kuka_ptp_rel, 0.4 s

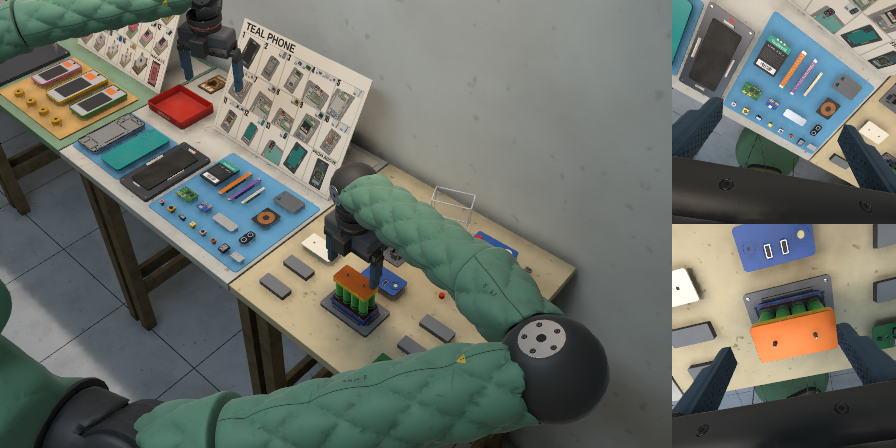R joints -36 119 36 126 107 -74 72, 603 -357 919, 0 0 -100, -36 -93 0, 96. L joints 112 27 -94 83 -72 98 -123, 845 56 1097, 0 0 -100, 0 -100 0, 110. Torso joints 498. Camera -189 -636 1882, 66 26 -71, 37 -93 0

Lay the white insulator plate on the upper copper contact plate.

R: PTP_REL {A1 -6.92, A2 9.93, A3 4.89, A4 -6.61, A5 3.67, A6 4.24, A7 1.43}
R: GRIP(99.9)
L: PTP_REL {A1 0.10, A2 -0.11, A3 0.03, A4 -0.07, A5 0.05, A6 0.11, A7 0.05}
SET_torso({t1 -1.4})
